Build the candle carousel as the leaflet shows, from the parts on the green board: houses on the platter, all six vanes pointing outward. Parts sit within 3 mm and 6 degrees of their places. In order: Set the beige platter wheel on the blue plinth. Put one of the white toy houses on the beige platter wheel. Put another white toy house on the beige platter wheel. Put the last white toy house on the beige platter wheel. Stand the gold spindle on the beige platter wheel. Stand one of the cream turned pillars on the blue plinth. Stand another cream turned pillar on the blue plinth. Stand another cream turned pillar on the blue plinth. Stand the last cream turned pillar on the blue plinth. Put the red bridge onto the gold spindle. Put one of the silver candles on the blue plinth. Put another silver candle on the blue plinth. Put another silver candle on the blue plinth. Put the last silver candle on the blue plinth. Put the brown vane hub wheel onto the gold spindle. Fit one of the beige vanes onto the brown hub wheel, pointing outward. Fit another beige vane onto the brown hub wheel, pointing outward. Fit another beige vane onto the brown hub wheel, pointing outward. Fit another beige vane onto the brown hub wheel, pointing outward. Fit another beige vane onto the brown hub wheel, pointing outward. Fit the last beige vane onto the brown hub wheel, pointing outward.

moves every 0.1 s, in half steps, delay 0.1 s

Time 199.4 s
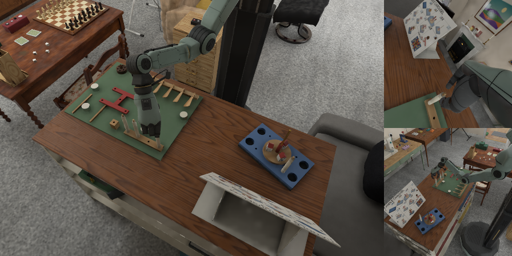C555 R470702387500600500520500402016t520532649i520581650m508553589r487549579e517662477

R500534500500500500500
R500524500
R500514500
R500506500
hold
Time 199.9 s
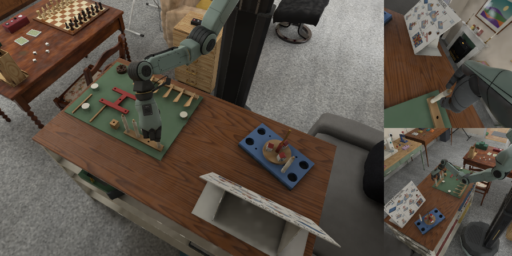C555 R470709387500600500520500402016t520532649i520581650m508553589r487549579e517663478

hold
Rt500503500i500499500
Rt500506500i501496500
hold
Rt500505500i501496500
Rt500505500i500496500
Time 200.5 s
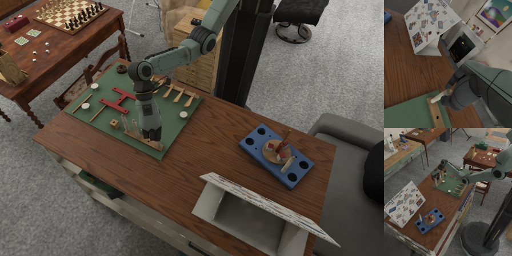C555 R470709387500600500520500402009t520537649i521578650m508553589r487549579e518663478

Ri500496500
Rt500505500i500496500
Rt499505500i500496500
Rt500502499i500499499
Rt501505498i501495498m500499498r500500499
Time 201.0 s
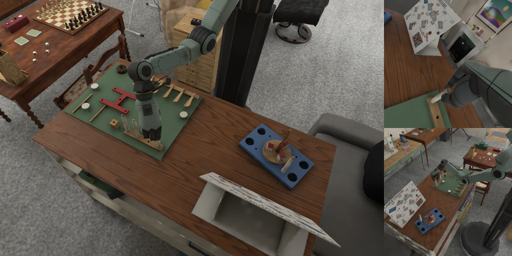C555 R470709387500600500520500402002t519542649i521574650m508553589r487549579e518663478

Rt501507497i501493497m500500496r500500496
hold
Ri501494499m500500496r500500496
Rm500500496r500500497
Rm500500496r500500497
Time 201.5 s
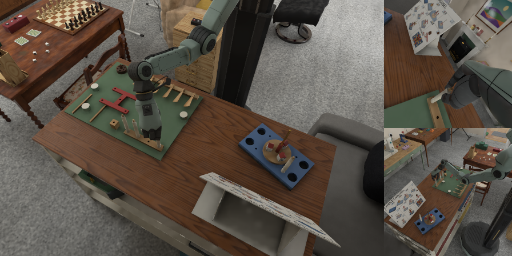C555 R470709387500600500520500402001t520543648i521573650m508553584r487549575e518663478

R500498502m500500496r500501497
R500484502
R504468500m500500496r500501497
R522460492
R546460486m500500497r500501497
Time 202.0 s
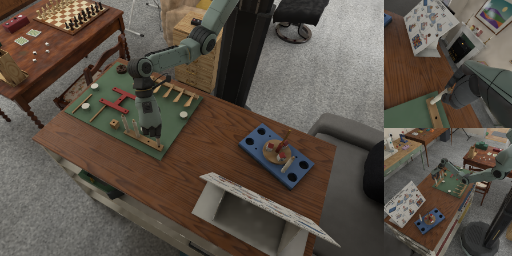C555 R471705387500600500520500402001t520543648i521573650m508553578r487550570e518663478

R568458483
R584454479
R594456477i501493498m500501499r500501499
R596460477
R596462477
